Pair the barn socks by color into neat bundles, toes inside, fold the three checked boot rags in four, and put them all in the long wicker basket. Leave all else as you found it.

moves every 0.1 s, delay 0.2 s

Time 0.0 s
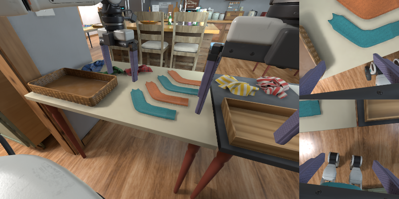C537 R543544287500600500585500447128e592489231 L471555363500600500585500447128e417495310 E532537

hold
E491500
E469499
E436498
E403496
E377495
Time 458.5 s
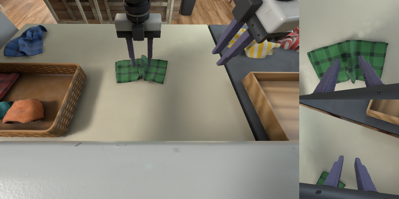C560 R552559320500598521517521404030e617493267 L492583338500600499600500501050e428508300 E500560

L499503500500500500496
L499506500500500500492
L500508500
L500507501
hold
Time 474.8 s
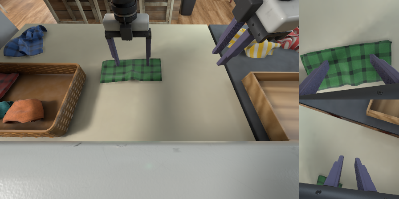C560 R552559320500598521517521404030e617493267 L483584339500600500600501502097e420508298 E500560

L498503493
L499506498
L500507499
L501506500
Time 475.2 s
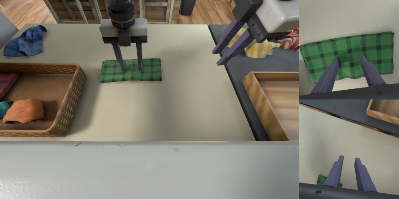C560 R552559320500598521517521404030e617493267 L482585334500600500600500504057e418508297 E500560

hold
L500502500
L500502500499500500494
hold
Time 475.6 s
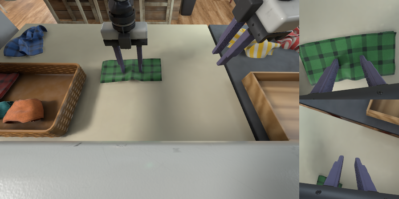C560 R552559320500598521517521404030e617493267 L482587334500600500600500504057e418509297 E500560

L500502500500500500493
L500502500500500500504
hold
hold
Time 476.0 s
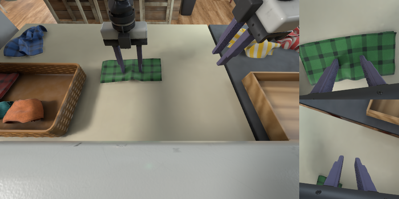C560 R552559320500598521517521404030e617493267 L482587334500600500600500504050e418509297 E500560

L500502500500500501494
hold
hold
hold
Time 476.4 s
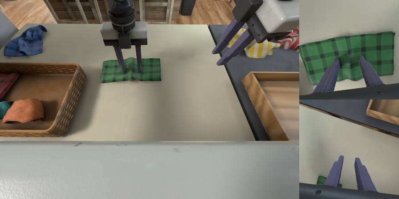C560 R552559320500598521517521404030e617493267 L482587334500600499600500504051e418509297 E500560

hold
hold
L499502500500501500494
hold
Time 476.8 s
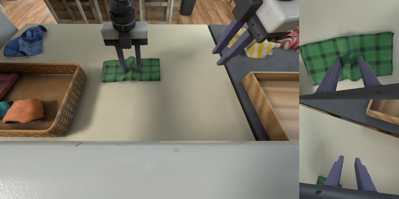C560 R552559320500598521517521404030e617493267 L482587334500600500600500504045e418509297 E500560

hold
L499502500500500501494
hold
hold
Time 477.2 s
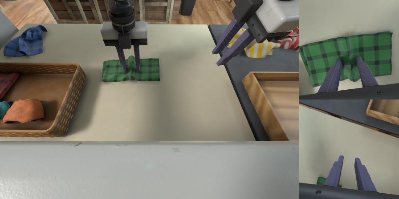C560 R552559320500598521517521404030e617493267 L482586334500600500600500503033e418509297 E500560

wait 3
L499503500499500500497
L498503500499500500492e500497499
L497502500e500497499
L497503499500500501496
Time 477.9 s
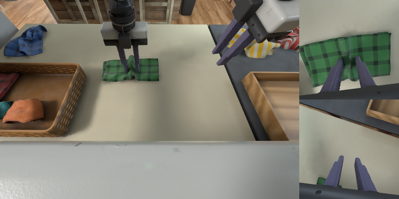C560 R552559320500598521517521404030e617493267 L482586335500600500600500504026e418508297 E500560

R500500501 L497503499
L497503499500500501496
L496503500
L496503500499500500495
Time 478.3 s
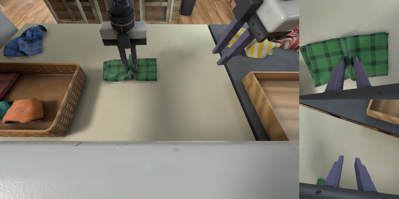C560 R552559321500598521517521404030e617493267 L481586334500600500600500504018e417508297 E500560

L495503500
L496502500499500501495
L496502499
L496502499500500501495
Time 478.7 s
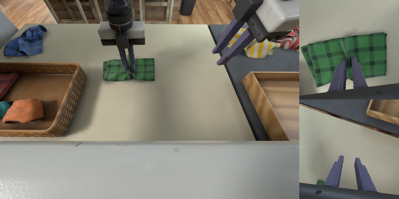C560 R552559321500598521517521404030e617493267 L480586335500600500600500504007e416508297 E500560

L496501500
R500500500 L497501500
hold
hold
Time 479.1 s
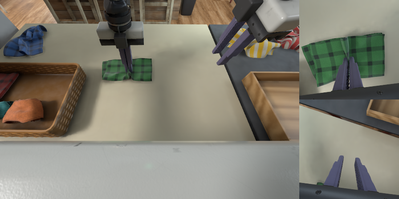C560 R552559321500598521517521404030e617493267 L479586334499600500600501504003e416508296 E500560

hold
L500497500
L500492500
L500486500
L500482500
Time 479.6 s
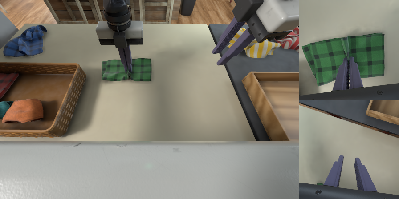C560 R552559320500598521517521404030e617493267 L479585334499600500600501503003e416507296 E500560

L500481501
L500481500
L500480500
L500479500
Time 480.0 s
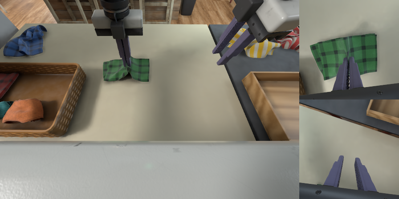C560 R552559320500598521517521404030e617493267 L479577334499600500600501503003e416504295 E500560

L500478499e501488496
L499477499e501487495
L499477500e501489496
L499477499e501491496
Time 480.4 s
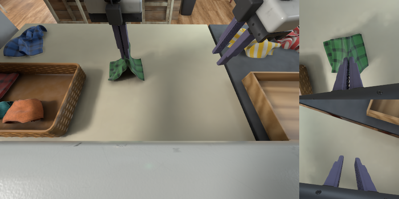C560 R552559321500598521517521404030e617493267 L479567334499600500600501503003e416499293 E500560

L498477497e499490495
L497476494500501500500
L495476492
L494477491499502500500
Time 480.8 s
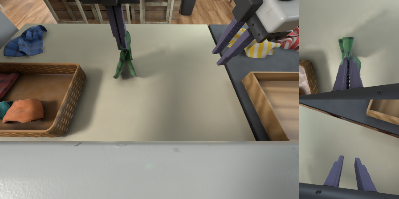C560 R552559320500598521517521404030e617493267 L478557333499600500600501503003e416495291 E500560

L495480492
L496485494500501500500
L498492497
hold
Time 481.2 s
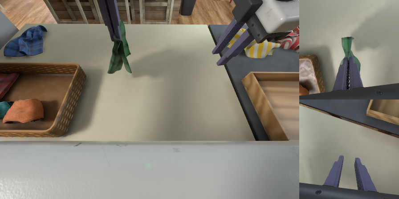C560 R552559320500598521517521404030e617493267 L476548329500600500600501501003e414492289 E500560

hold
hold
hold
hold
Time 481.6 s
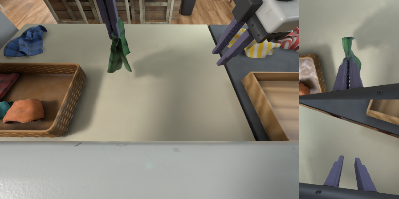C560 R552559320500598521517521404030e617493267 L475547329499600500600501501003e414492289 E500560

hold
hold
hold
hold
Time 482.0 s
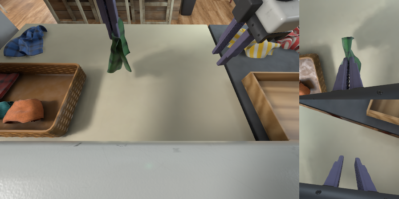C560 R552559320500598521517521404030e617493267 L476548329499600500600501501003e414492289 E500560

hold
hold
hold
hold
hold
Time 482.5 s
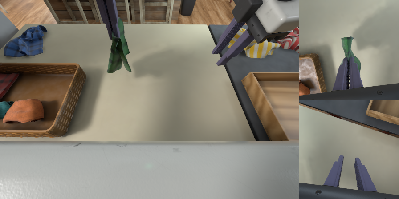C560 R552559320500598521517521404030e617493267 L476548329499600500600501501003e414492289 E500560

L491497497500500499500
L481494494
L473491491500500498500e475498486
L468490490e472499483
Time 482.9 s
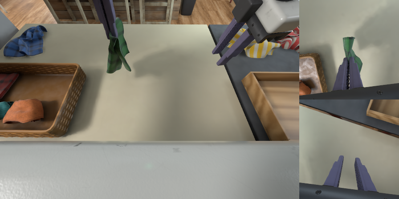C560 R552559320500598521517521404030e617493267 L472546328500600500600500501003e410492287 E500560

L465491489499500499500e471502482
L464493489499500499500
L464496488500500498500
L463499487500500498500
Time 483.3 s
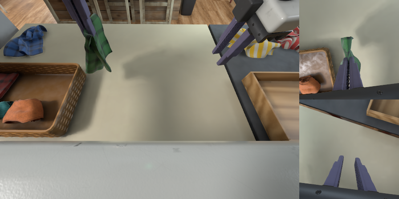C560 R552559320500598521517521404030e617493267 L457542323503600500600497501003e397493279 E500560

L461501486499500498500
L461502486499500498500
L462502486e474512474
L464502486500500499500e478511475
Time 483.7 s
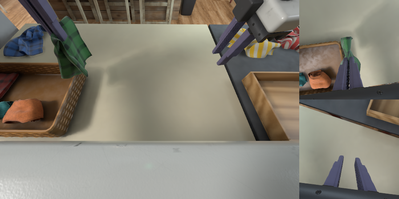C560 R552559320499598521517521404030e617493267 L440542317507600500600493501003e383499269 E500560

L469503489500500498500e481513478
L474506492499500497500e485513482
L483516496499500496500
L491526499500500495500
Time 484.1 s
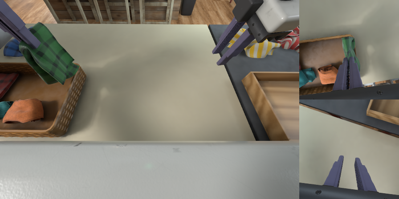C560 R552559320500598521517521404030e617493267 L426544312511599500599489501003e374504259 E500560

L495533500500500494500
L495533500500500493500
L491525500500500493500
L486516500500500493500
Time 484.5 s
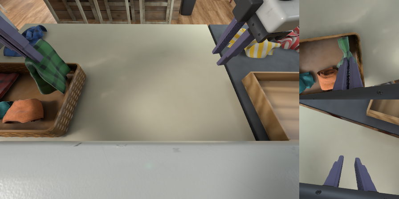C560 R552559320500598521517521404030e617493267 L423557312519598499598481501003e369513253 E500560

L482511499500500493500
L481509500500500493500
L481508500500500493500
L482508500500500494500
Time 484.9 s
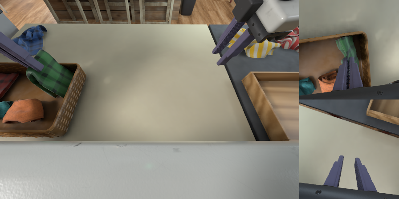C560 R552559320500598521517521404030e617493267 L416563312530595499595470500003e366519246 E500560

L482508500500500494500
L481509500500500494500
L479511500500500493500
L478514500500499493500
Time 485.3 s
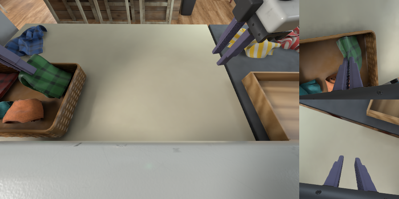C560 R552559320500598521517521404030e617493267 L407567312539592499592461500003e364522241 E500560

L477515500500499494500
L477515500501500494500
L478515500501500494500
L479514500500500494500
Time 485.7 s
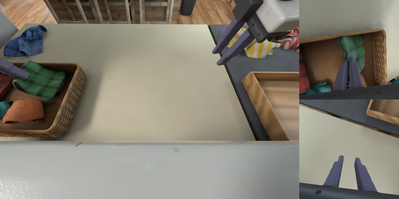C560 R552559320500598521517521404030e617493267 L397573312549587500587451500003e364525237 E500560

L480512500500500495500
L481511500500500495500
L481509500500500496500
L482508500500500497500
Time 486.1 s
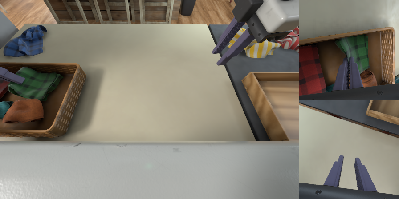C560 R552559320500598521517521404030e617493267 L388579312556583500583444500003e364526238 E500560

L485506500
L488504500500500499500
L493502500500500499500
hold
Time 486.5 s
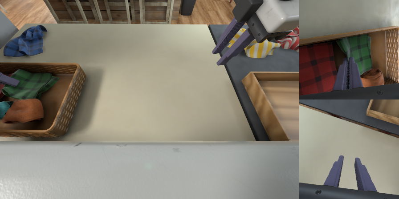C560 R552559320500598521517521404030e617493267 L382581312559581500581441500003e364526240 E500560

hold
hold
L499499500500500500510
L499498500500500500521
L498497500
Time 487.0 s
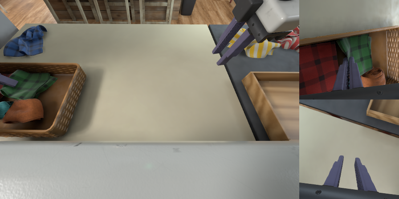C560 R552559320500598521517521404030e617493267 L381581311559580500580441500003e364526240 E500560

L497496500500500500514
L492494500500500502500
L486492501500500504500
L485491501500500505500
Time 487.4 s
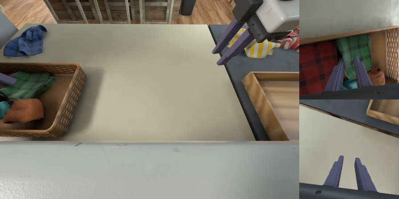C560 R552559320500598521517521404030e617493267 L380580311559581500581441500025e364526240 E500560

L486489500500500507500e501493502
L493483500500500510500
L501476500500500514504
L505471500499500515500
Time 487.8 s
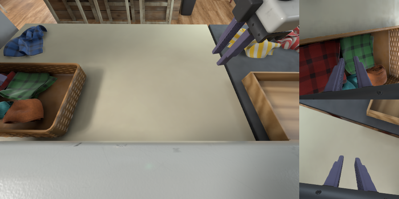C560 R552559320500598521517521404030e617493267 L374576312551586500586449500025e364524241 E500560

L506468500499500515505
L506472500500500515500
L505478500500500514500
L503488500500500509500
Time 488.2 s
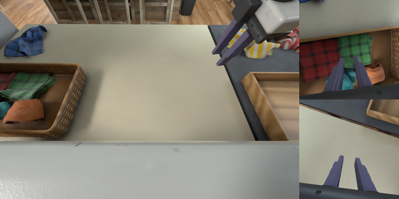C560 R552559320500598521517521404030e617493267 L376563312530595500595470501030e364521241 E500560

hold
L500500500
hold
L501501500500501499490
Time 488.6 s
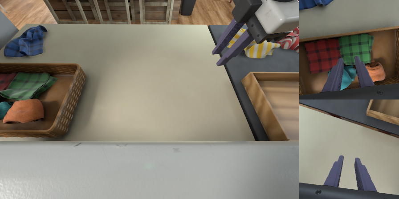C560 R552559320500598521517521404030e617493267 L377558312520598500598480501030e365520242 E500560

L504507499
L508514497500500498480
L511521496
L513524496500500498470
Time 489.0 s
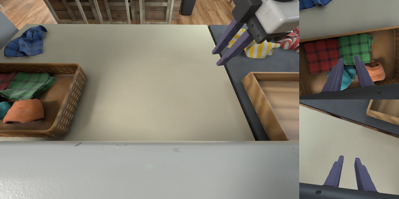C560 R552559320500598521517521404030e617493267 L378560311521598500598479500030e364521241 E500560

L512525496
L509523495500500499500
L505520495500500499500
L501516495
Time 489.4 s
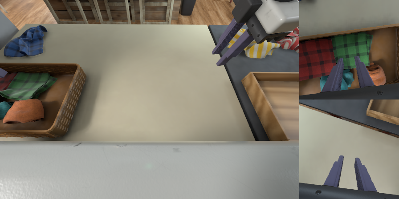C560 R552559320500598521517521404030e617493267 L383571310523597500597477500030e363524237 E500560

L498513496
L497512495
L496511494
L494509492
